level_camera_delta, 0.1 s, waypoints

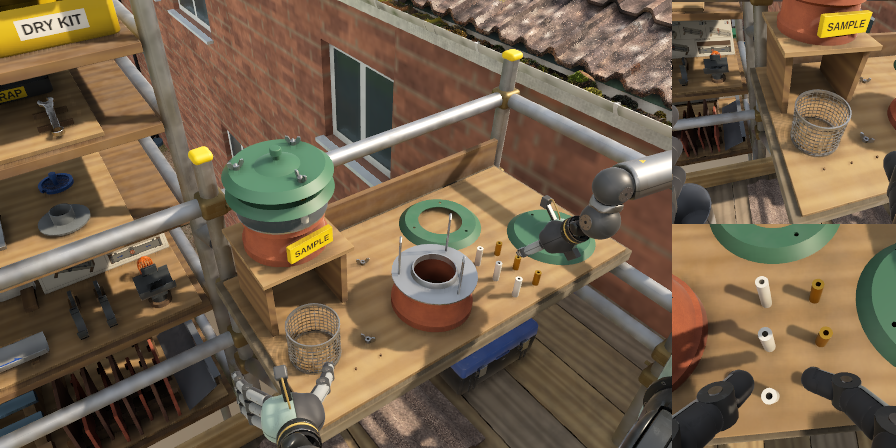R 447 884 970, -29 79 54, 87 -2 50, 30, tips 0 -29 144, 23 102 129, 0 19 145, -23 102 129. L -111 748 513, -23 40 89, 97 0 25, 126, tips 0 76 145, 23 -74 147, 0 -74 147, -23 -74 147. Base. Camera 1052, -2 63 77, 100 4 0

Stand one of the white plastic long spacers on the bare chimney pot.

R501507494500499501504t500502499i500501500m500505501r500501500 L500500500500500500500 B500501500
